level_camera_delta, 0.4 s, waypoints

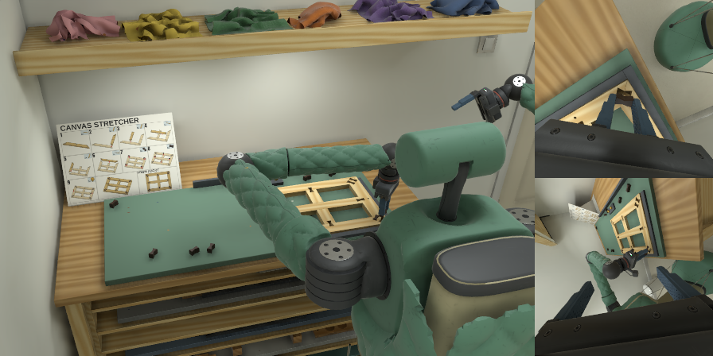R 652 808 1592, -84 50 -19, 51 86 3, 110. L 401 1078 1464, 0 100 0, -50 0 -87, 29. Base. Camera 1168, 0 55 84, 100 0 0

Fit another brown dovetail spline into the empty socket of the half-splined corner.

R500500500500500500500 L500509499499501500489 B500500500
